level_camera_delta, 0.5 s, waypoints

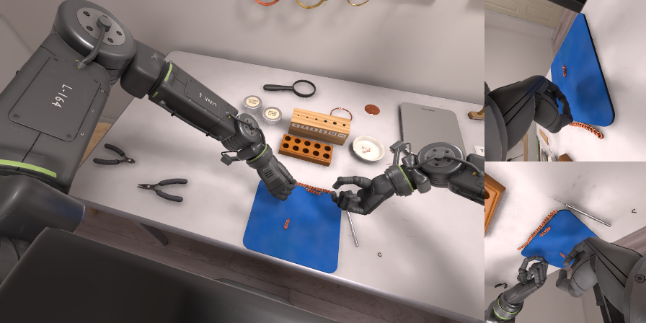R 199 483 235, -98 8 17, 0 91 -42, 2, tips 14 28 91, 15 50 92, 5 37 62, -8 33 56, -18 33 50. L 109 556 278, 53 82 22, -33 -4 94, 0, tips 14 -34 91, 16 -43 92, 5 -37 57, -8 -35 51, -18 -34 46. Camera 1325, 0 84 54, 100 0 0

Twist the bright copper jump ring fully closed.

R500499506514485500499t500500500i500500500m500500499r499500500l500500500 L494480489528529482500t501498498i500503499m500500501r500500500l500500500
